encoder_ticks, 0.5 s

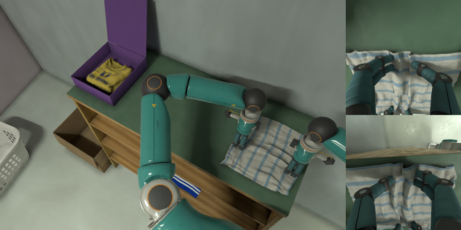R joints 128 48 -78 98 102 -90 -106, 492 -24 866, -1 1 -100, -100 -8 1, 36, tips 0 -26 144, 12 27 145, -12 27 146. L joints 129 73 -85 113 -74 85 72, 479 166 866, -1 -2 -100, 100 8 -1, 35, tips 0 25 144, 12 -27 145, -12 -27 145. Torso joints 323. Base. Camera -26 42 1758, 41 37 -83, 61 -79 -6
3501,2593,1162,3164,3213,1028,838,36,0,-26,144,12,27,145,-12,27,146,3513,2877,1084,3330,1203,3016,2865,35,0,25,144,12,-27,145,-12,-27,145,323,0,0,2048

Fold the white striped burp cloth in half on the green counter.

3497,2593,1160,3165,3210,1031,839,4,0,-11,142,12,12,144,-12,11,144,3508,2876,1082,3331,1200,3013,2865,4,0,11,142,12,-11,144,-12,-12,144,323,0,0,2048
